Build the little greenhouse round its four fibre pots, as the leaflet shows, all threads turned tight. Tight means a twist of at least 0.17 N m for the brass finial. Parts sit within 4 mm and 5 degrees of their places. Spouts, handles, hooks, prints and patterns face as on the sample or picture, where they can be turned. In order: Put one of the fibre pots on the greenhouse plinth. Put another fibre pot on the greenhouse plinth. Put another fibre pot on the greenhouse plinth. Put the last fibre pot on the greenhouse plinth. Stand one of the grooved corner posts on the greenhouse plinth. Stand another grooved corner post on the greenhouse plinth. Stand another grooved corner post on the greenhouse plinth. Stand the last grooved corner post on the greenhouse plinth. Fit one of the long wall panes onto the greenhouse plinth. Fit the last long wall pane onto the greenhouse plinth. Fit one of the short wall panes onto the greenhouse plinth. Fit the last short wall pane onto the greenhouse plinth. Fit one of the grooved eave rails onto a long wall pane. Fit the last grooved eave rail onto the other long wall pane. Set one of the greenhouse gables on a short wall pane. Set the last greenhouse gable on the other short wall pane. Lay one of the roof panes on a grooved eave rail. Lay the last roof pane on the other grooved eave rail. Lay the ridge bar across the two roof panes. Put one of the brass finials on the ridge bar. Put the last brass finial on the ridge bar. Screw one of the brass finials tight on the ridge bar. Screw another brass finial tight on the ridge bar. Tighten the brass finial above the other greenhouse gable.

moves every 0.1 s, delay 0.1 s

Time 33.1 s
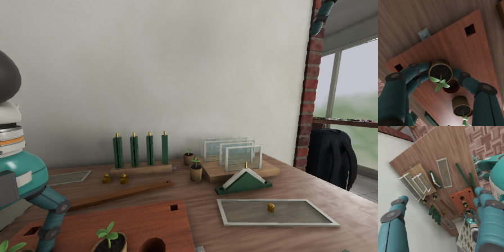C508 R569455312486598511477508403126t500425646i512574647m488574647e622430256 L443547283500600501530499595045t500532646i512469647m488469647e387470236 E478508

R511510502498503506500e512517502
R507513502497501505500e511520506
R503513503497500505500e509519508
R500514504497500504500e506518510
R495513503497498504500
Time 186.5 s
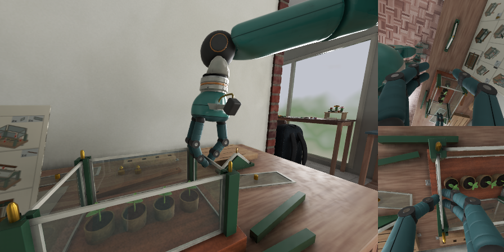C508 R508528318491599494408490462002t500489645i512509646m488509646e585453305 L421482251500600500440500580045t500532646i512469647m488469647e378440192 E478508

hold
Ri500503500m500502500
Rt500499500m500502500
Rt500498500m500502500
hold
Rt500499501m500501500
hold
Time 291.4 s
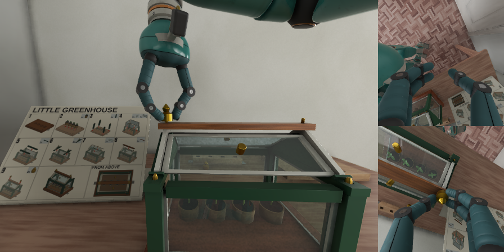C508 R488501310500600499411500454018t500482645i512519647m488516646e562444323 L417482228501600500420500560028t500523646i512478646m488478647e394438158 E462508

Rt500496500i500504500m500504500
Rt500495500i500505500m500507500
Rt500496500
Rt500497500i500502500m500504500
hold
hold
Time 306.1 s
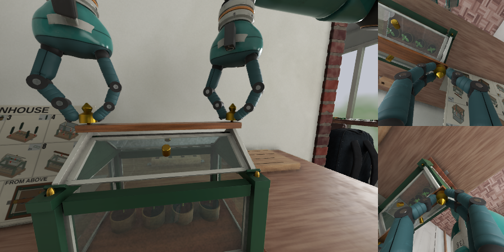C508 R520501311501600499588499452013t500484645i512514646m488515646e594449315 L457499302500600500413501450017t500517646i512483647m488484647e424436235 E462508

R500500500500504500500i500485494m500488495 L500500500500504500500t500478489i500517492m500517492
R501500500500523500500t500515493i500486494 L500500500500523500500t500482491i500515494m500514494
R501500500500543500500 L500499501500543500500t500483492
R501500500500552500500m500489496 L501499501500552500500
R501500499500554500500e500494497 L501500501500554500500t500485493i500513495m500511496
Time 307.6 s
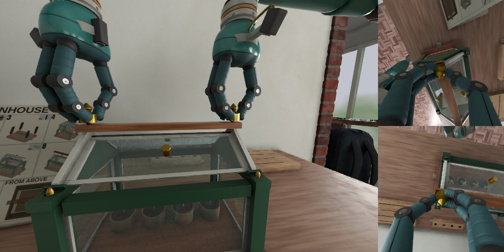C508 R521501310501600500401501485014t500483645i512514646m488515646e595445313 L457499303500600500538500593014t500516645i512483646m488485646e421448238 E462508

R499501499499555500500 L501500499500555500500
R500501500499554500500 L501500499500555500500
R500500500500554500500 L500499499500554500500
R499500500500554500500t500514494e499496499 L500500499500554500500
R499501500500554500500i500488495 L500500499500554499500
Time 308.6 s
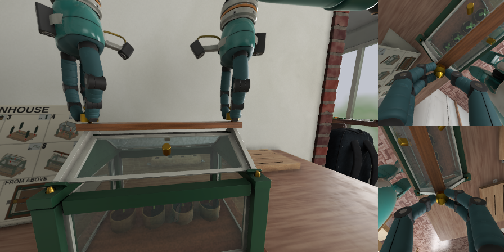C508 R520501310500600499522501598014t500483645i512514646m488515646e595444313 L458499302500600501572500431014t500516645i512483646m488485646e419454239 E462508

R499501500500544500500t500516493 L499499500500552500500
R500501500500532500500t500512495i500491496m500492497 L499500500500546500500t500491496i500509497m500507497
R500500500500518500500t500504499i500497499m500497499 L500500500500528500500t500497499i500503499m500502499
Rt500499500i500501500m500501500 Lt500501500i500499500m500499500
Rt500498500i500502500m500502500 Lt500502500i500498500m500498500
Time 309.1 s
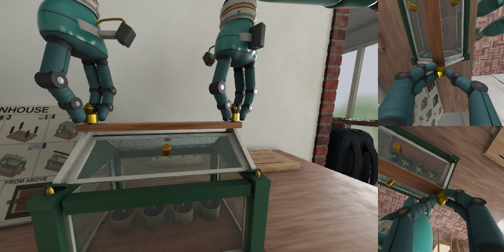C508 R520501310500600500580500559015t500483645i512515646m488515647e595442312 L457499302500600501496501400016t500517645i512483646m488484646e418456239 E462508

Rt500497500i500503500m500503500 L500499500499500500500t500502500i500498500m500498500
Lm500498500
L500500500500500500500i500499500
Rm500501500
R500500500500497500500t500497500i500503500m500504500 L500501500500496500500t500503500i500498500m500497500
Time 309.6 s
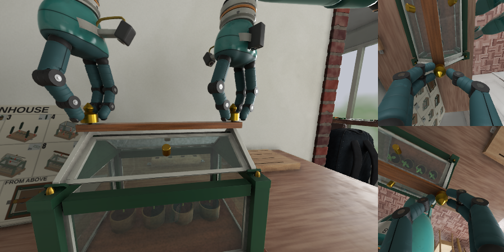C508 R520501310500600500580500560022t500479646i512518646m488519647e595442312 L457499302500600500496500400021t500519645i512481646m488482646e419456239 E462508

R500500500500478500500i500504500 L500500500500477500500m500497500
R500499500500457500500 L501499500500457500500t500503500i500498500m500497500
R501499500500447500500 L501499500500448500500t500502500
R501499500500446500500e500499500 L501499501500446500500
R501499500500446500500 L500499501500446500500t500501500
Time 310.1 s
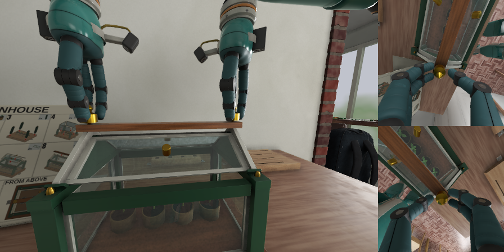C508 R520501310501600499539500592028t500477646i512522646m488522647e595443313 L458499302500600500547500412027t500522645i512479647m488479646e419455239 E462508

R500498500500446500500 L501499501500446500500e502491498
R500499500500446500500 L500500501500446500500
R500499500500446500500 L500500501500446500500
R501500500500446500500 L500501501500446500500
R501499500500446500500 L500500501500446501500
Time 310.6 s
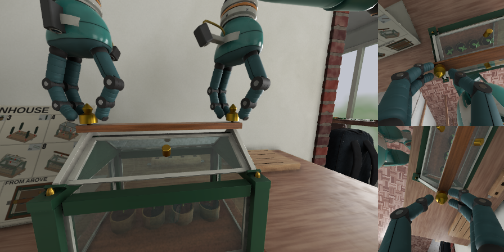C508 R520501310501600499442501581028t500477646i512522646m488522647e595444313 L458499302501600500600499494028t500523645i512478647m488478646e420452239 E462508

R501499500500446500500e500500500 L500500500500446500500
R500500501500446500500 L500500500500446500500
R500500501500446500500 L498499501500446500500
R500500501500445500500 L499500501500446500500
R500500500500445500500 L499500501500446500500
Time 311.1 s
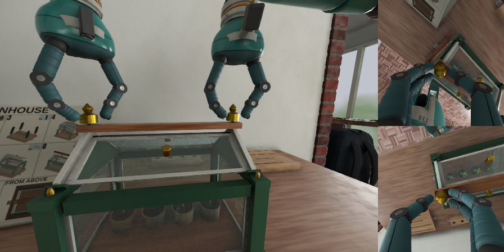C508 R520500310501600499400501493028t500477646i512522646m488522647e595445314 L458499303500600500557500582028t500523645i512478647m488478646e420449238 E462508

R500500500500446500500e499499500 L499500500500446500500
R500500500500447500500 L499500500500446500500
R499500501500447500500 L499500499500446500500
R500501501500446500500 L499500499500446500500e503489497
R500500500500446500500 L499500500500446500500
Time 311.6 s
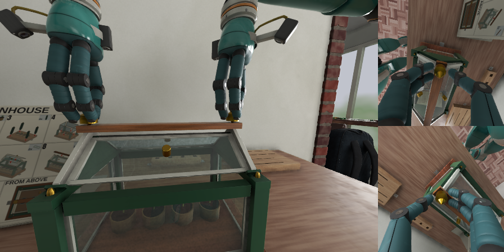C508 R520501311501600499463500407028t500477646i512522646m488522647e595447314 L457499303501600501450500587028t500523645i512478647m488478646e421444236 E462508

R500500500500446500500 L500500499499447500500
R499501500500446500500 L499501499499446500500
R499500500500446500500 L499500499500446500500
R499501500500446500500t500502500i500498500m500497500e500501501 L500500499500446500500
R499501500500446500500t500505498m500497499 L500501499500446501500t500496499i500503499m500503499
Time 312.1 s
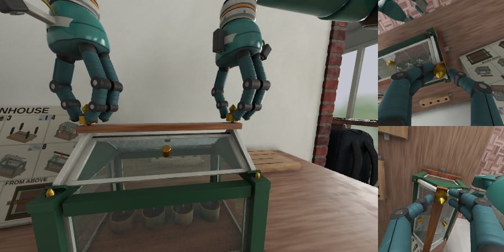C508 R520501310501600499560499420028t500477646i512522646m488522647e594449315 L457499302501600500400501503028t500523645i512478647m488478646e423439235 E462508

R500501500500450500500t500502500i500498500m500498500 L501502499500450501500t500498500i500502500m500502500
R500501500500468500500t500505499i500497499m500497499 L501501499500469500500t500495499i500504499m500504499
Rt500499500i500501500m500501500 L500500500500489499500t500500501i500500501m500500501
Rt500499500i500500501m500500501 Lt500496499i500503499m500503499
Rt500498501i500500501m500501501 L500500500500500500500t500502501i500499501m500499501
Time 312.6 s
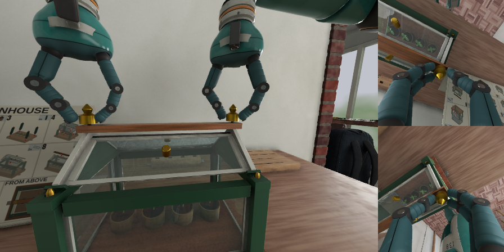C508 R520501311501600499594499467022t500480645i512520646m488520646e594449316 L457499302501600500415501447022t500520645i512481646m488481646e424437235 E462508

hold
Rt500503501i500496500m500495500 Lt500497501i500503501m500503501
Rt500505500i500494500m500494500 Li500505500m500505500
R500499500t500506500m500494500 L500499500t500495500i500506500m500506500
Rt500504499i500498499m500498499 Lt500494497i500504498m500505498
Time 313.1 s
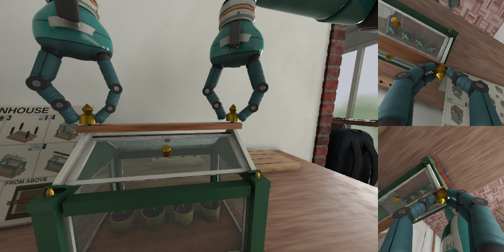C508 R520501310501600499594499466019t500481646i512517647m488517647e594449316 L457499302500600500415501447018t500518646i512483647m488482647e424437235 E462508

Rt500510496i500494497m500493497 Lt500484492i500512495m500512495
Rt500516492i500489495m500488494 Lt500478488i500516492m500517492
R500500500500503500500t500515493m500488495 L500499500500504500500t500481491i500514494m500514494
R500500500500522500500t500515493i500489496m500488495 L500499500500523500500i500515494m500515494
R500499500500543500500t500517493i500487495m500486495e501495498 L500500500500543500500t500481491i500516494m500516494
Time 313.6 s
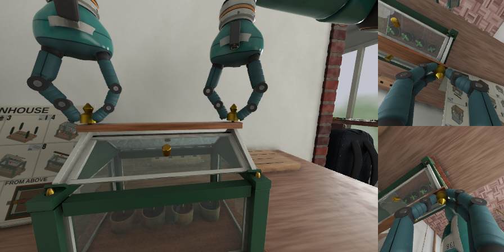C508 R520501310501600499594499465014t500484645i512516646m488516646e594449315 L457499302500600500414500450014t500515644i512485646m488484646e424437235 E462508

R500499500500553500500t500518492i500486495m500485494 L500500501500552500500t500480491
R500499500500554500500 L499500501500554500500
R501499500500554500500 L500499501500554500500
R501500500500555500500 L501500500500554500500e499506502
R501500500500555500500 L501500501500555500500
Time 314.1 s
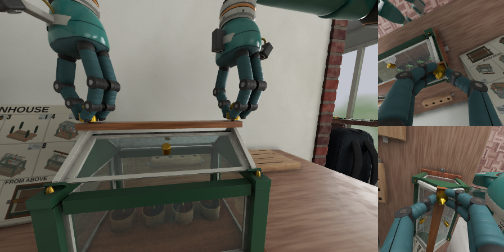C508 R520501311501600499518499402014t500484645i512515646m488516646e595447315 L457499302500600500412500547014t500515645i512485646m488484646e422442236 E462508

R501499500500555500500 L501499501500555500500t500481492i500515494
R501500500500554500500e501494497 L501500500500554500500
R501500500500554500500 L501500500500554500500
R501499499500554500500 L501500500500554500500
R501499499500555500500 L501499500500555499500t500483492i500514494m500514494
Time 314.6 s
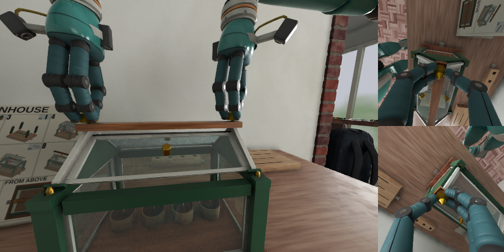C508 R521501311500600499432500426014t500484645i512515646m488516646e595446313 L457499303500600500485500599014t500516645i512485646m488484646e421446237 E462508

R501500499500554499500 L501499500500554499500i500514495
R500500499500554499500t500517492i500487495m500486494 L501500499500554500500t500483493m500514495
R500499499500554500500 L501500499500554500500i500513495
R500499499500554500500e501495498 L501500499500554500500
R500500499500555500500 L501499499500555500500
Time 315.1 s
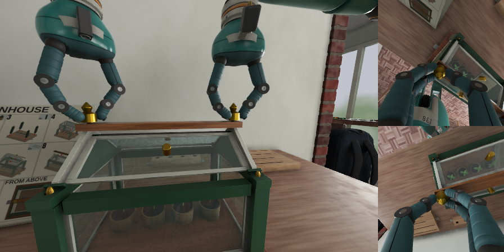C508 R521501310501600499402501519014t500484645i512515646m488515646e595445313 L458499302500600500577500564014t500516645i512485646m488484646e420450238 E462508

R499500499500555500500 L501499499500555500500t500484493m500513495
R499500499500554500500 L500500499500554500500
R499499499500555500500 L500500499500555500500t500485493i500512495
R499499499500554500500 L500499499500554499500
R499500499500554500500e499496499 L499499499500554499500
